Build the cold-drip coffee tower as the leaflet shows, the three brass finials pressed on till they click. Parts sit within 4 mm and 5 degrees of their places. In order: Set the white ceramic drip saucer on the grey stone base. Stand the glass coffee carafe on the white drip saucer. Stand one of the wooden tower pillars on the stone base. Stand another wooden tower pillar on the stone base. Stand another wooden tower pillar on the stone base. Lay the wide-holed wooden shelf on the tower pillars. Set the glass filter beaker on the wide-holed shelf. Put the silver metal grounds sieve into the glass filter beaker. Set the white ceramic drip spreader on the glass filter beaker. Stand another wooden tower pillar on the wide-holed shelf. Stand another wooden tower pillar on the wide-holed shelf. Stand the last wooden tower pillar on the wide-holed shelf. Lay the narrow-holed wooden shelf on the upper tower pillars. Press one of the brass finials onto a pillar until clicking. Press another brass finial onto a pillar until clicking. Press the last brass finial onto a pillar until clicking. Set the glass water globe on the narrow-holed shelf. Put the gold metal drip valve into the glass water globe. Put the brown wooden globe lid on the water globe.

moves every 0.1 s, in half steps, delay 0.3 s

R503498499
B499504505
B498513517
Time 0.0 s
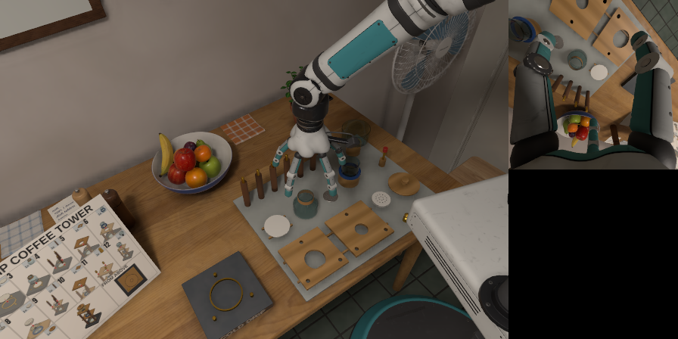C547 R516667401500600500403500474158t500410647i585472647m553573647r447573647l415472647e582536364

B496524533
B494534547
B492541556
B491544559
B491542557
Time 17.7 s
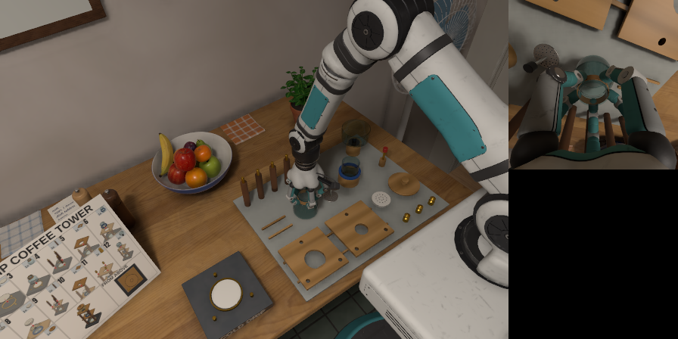C547 R515717419500600500400500507043t500470647i528491646m517524647r483523646l472492647e544564382

R440478425
R438486422i478508489r513481489l524505488
R436490423
R436494423
R437496422
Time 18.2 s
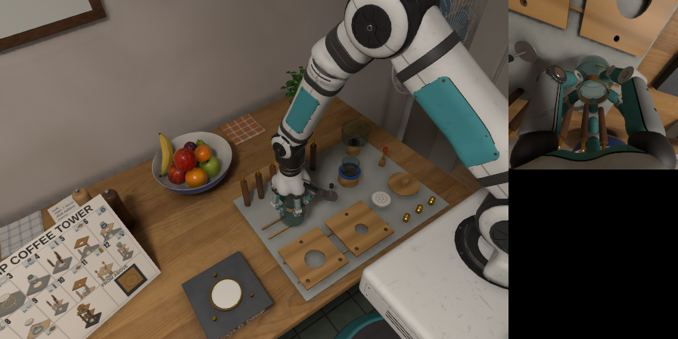C547 R502708404500600500400500507043t500470647i528491646m517524647r483523646l472492647e539557370

R436494420
R435494422
R436494423
R436496423
R436496420
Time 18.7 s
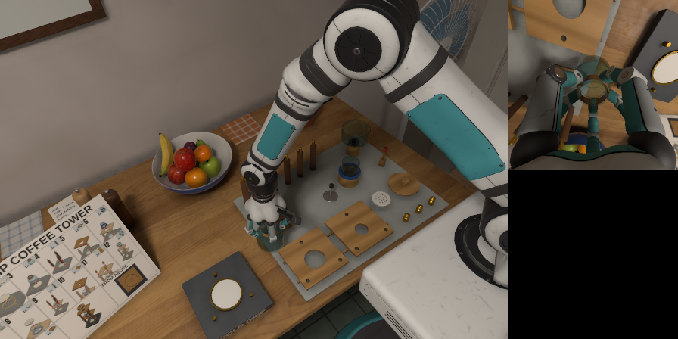C547 R484707383500600501400500507043t500470647i528491646m517524647r483523646l472491647e530557357

R436496420
R439496424
R442498428
R454498442
R467498459
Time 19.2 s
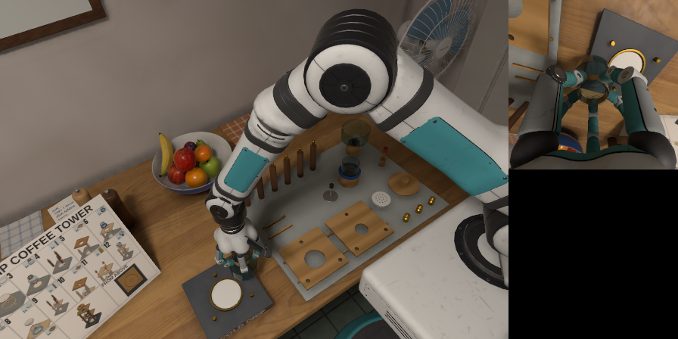C547 R464706359500600501400500507043t500470647i528491646m517524647r483523646l472491647e521561342

R485498478
R497496493
hold
hold
R503514500
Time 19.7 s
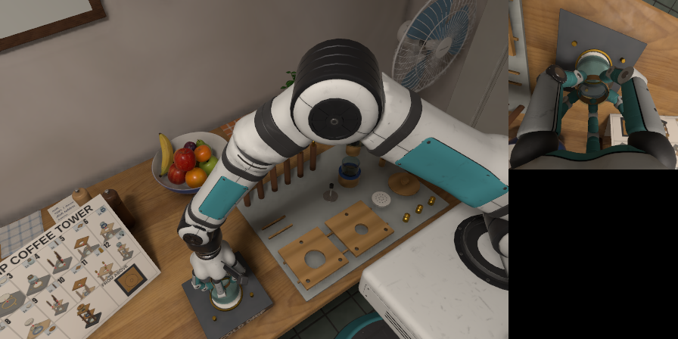C547 R455707348500600500400500507043t500470647i528491646m517524647r483523646l472491647e517564337

R503528500
R504530499
R502520499
R504510499
hold
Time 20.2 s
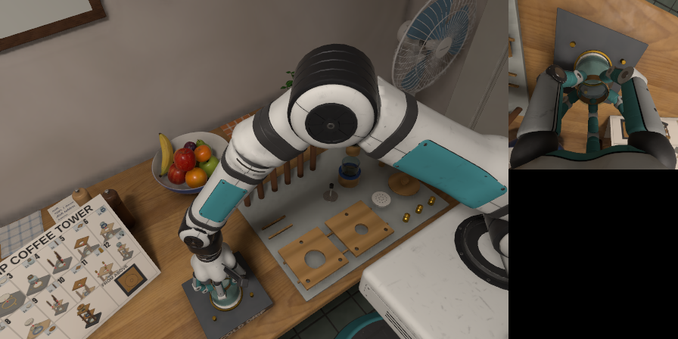C547 R455710348500600500400500507043t500470647i528491646m517524647r483523646l472491647e516566338

hold
Rt500513495i483505492m490484492r510486492l519503492
Rt500504499i494502498m496494498r504495498l507501498
Rt500499500i501500500m500501500r500501500l499500500
hold
Rm500500499r499500500
Rt500499500i501500500m500500499r499500500l500499500
Rt500497500i502499500m502502500r498502500l498499500
Rt500494500i506498500m504505500r496506500l494498500
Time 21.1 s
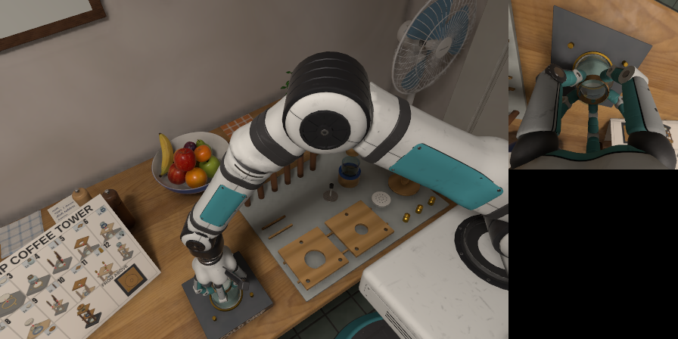C547 R455713348500600500400500507047t500468647i530491647m518526647r482525647l470491647e515568338

Rm504505500r497505500
Rt500498500i503499500m502503500l497499500
R502494499
R503478500m500499500
R504460505t500502500i498500500m499498500r502498500l503500500
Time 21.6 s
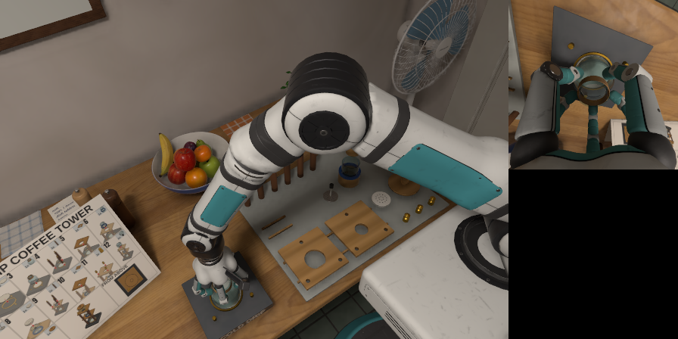C547 R455713348500600500400500507058t500462647i535489647m521530647r478529647l465489647e515568338

R506448526t500506500i495501500m497495500r504495500l506501500
R510444551i495502500l506502500
R514458578t500506500i495502500m497496500r503495500l506502500
R518478596t500505500i495502500m497496500r503495500l505502500
R518486603t500502499i498500499m499498499r501498499l502501499
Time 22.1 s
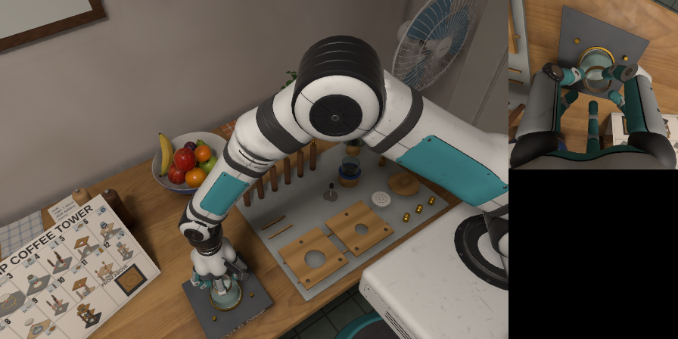C547 R455705352500600500400500507052t500467647i532489647m520528647r480527647l468489647e518563339

R518486603t500506498i492502497m495493497r505493497l508503497
R518486603t500501500i498500500m499499500r501499500l501500500
R518488603t500501499i497501499m499498499r502498499l503501499
R520486605t500506498i492503497m495494497r505493497l508503497
R520486605t500499501i501500501m500500501r499501501l499500501
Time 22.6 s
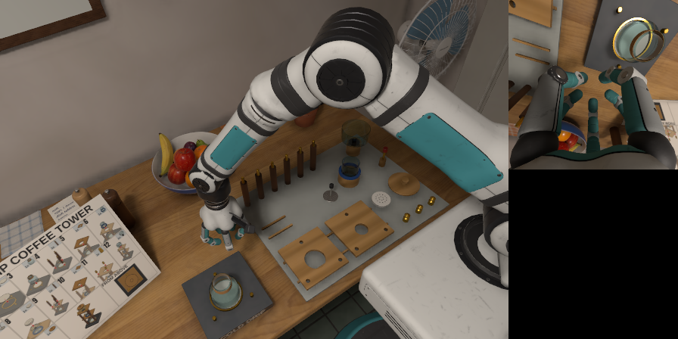C547 R459699378500600500400500507036t500474646i525492645m516521645r485521645l476492646e523561351

R518488603
R518488603
R519488600
R518490596
R514494578
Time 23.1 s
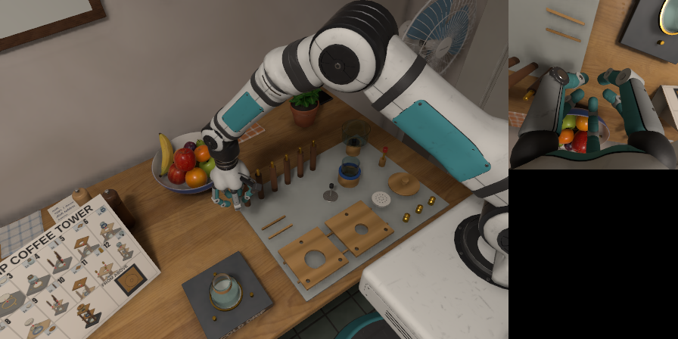C547 R464696407500600500400500507035t500474647i524492646m515521646r485520646l476493646e527564364

R511496555
R507498528
hold
hold
hold
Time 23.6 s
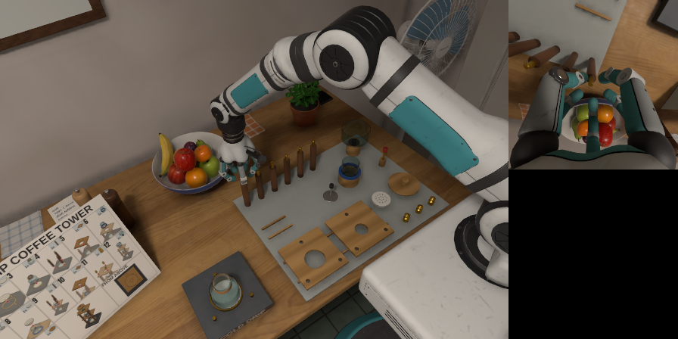C547 R467695428500600500400500507037t500473647i525492647m515521646r484521647l475492647e530571374

R503514500
R503534500
R503550500
R502550499
R503542497
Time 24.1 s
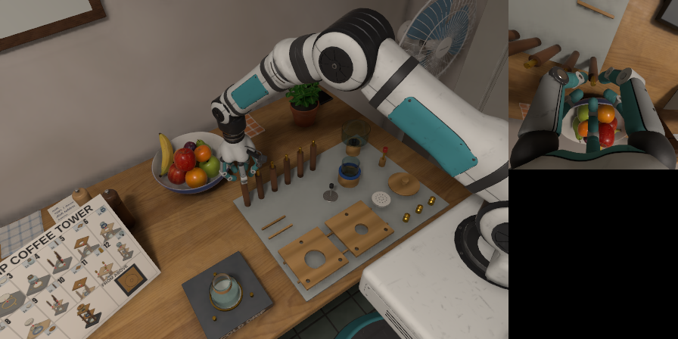C547 R467697428500600500400500507037t500473647i525492647m515521646r484521647l475492647e530572375

R503530497
R503514500
hold
hold
Rt500502500i498501500m499499500r502499500l502500500
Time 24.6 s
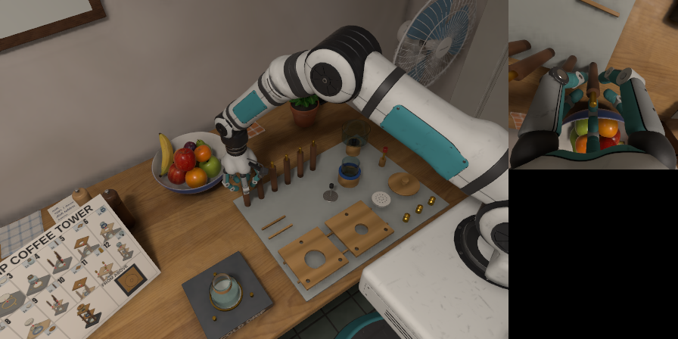C547 R467709428500600500400500507037t500473647i526492647m515521646r484521647l475492647e527579378

Rt500506500i495502500m497496500r504496500l506502500
Rt500509500i492503500m495493500r505493500l509503500
Rt500511500i490503500m494491500r506491500l511503500
Rt500511500i489503500m493490500r507490500l506502500
Rt500506499i494502499m497495499r504495499l506502499
Rt500504497i494502496m496495496r504495496l507502496
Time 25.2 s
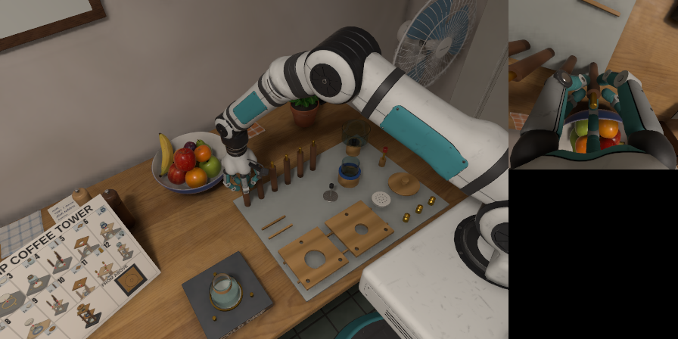C547 R467709428500600500400500507025t500480647i520494647m512517647r488517647l481494647e527580378

Rt500510493i486505491m491488490r509488490l516505491
Rt500516489i479507485m487482485r513482485l522507485
Rt500517490i477507485m486480485r514481485l523508485
hold
hold
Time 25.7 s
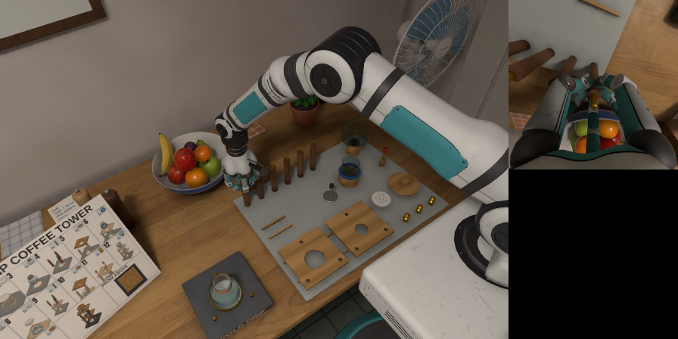C547 R467709428500600500400500507016t500484647i516495647m510514647r490513647l486495647e527580378

R503478497l522507485
R501458492
R496442470
R491438443
R487446420
R485458404
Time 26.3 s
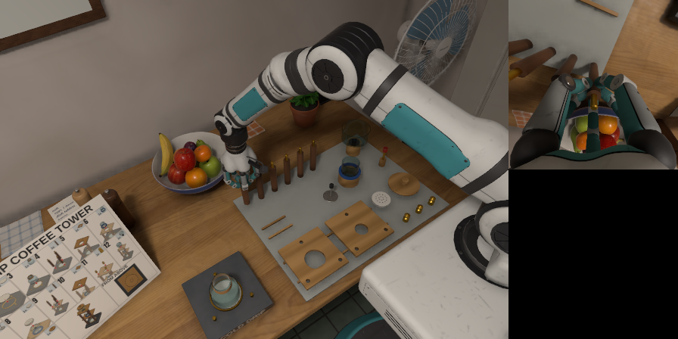C547 R467703427500600500400500507016t500485646i516495647m510514647r491513647l486495647e528574375

R483464398
R481466400
R481466400
R483464398
R483464398
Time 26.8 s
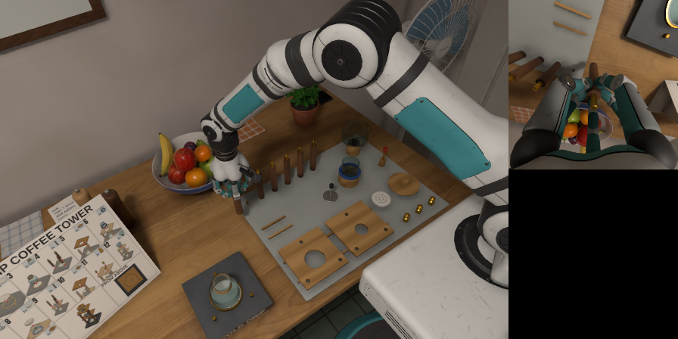C547 R463692406500600501400500507016t500485646i516495647m510514647r491513647l486495647e528563364

R483464398
R483466398
R482470397
R480482395
R482496394
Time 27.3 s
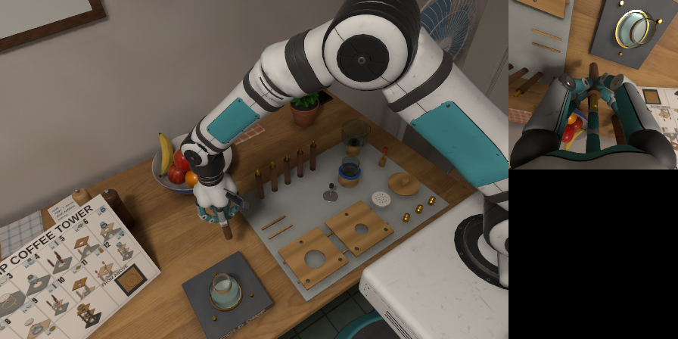C547 R457683379500600501400500507016t500485646i516495647m510514647r491513647l486495647e529553349

R483508396
R482518397i478508485m487480485r514482486
R483534406
R486550419
R493554447
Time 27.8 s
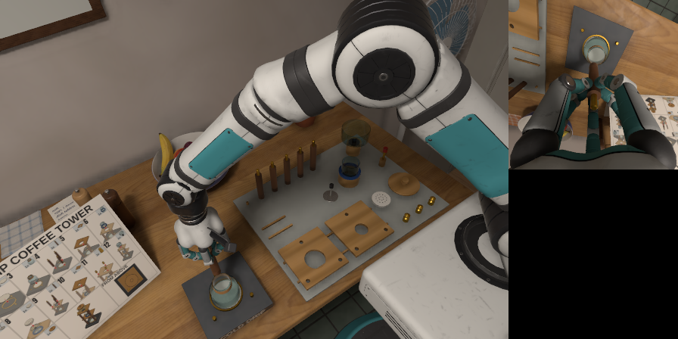C547 R452680350500600501400500507016t500485646i516495647m510514647r491513647l486495647e528551336

R497546474
R501524492
hold
hold
hold
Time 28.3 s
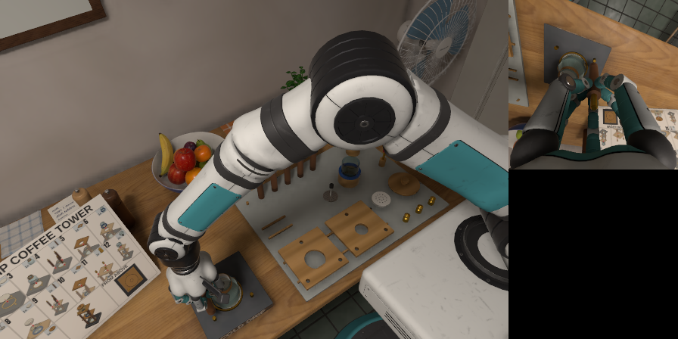C547 R448693332500600500400500507016t500485646i516495647m510514647r491513647l486495647e521558329

R502516499
R502534499
R502534499
R503524500
R504518499
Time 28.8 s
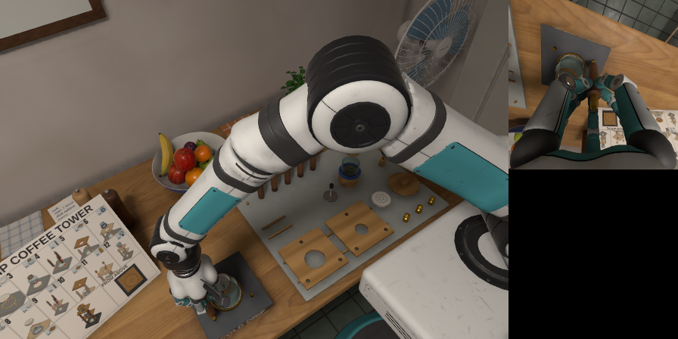C547 R448695332500600500400500507016t500485646i516495647m510514647r491513647l486495647e520559328

R504518499
R502518499m488479485r515483486
R503516500
R503510500
hold
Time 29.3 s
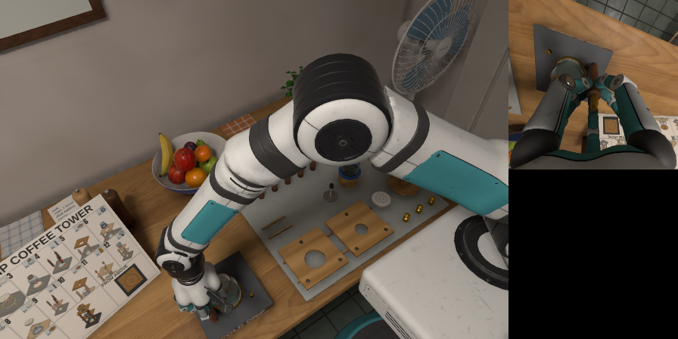C547 R448703332500600500400500507016t500485646i516495647m510514647r491513647l486495647e516564329

hold
Rt500508496i488504494m493489494r507491494l511504494
Rt500499500i499500500m500499500r500499500l501500500
Ri501500500m500501500r500501500l499500500
Rm500501500r500501500
Rt500500499i500500499m500500499l500500499
Rt500499499i500500499m501500499r500501499l499500499
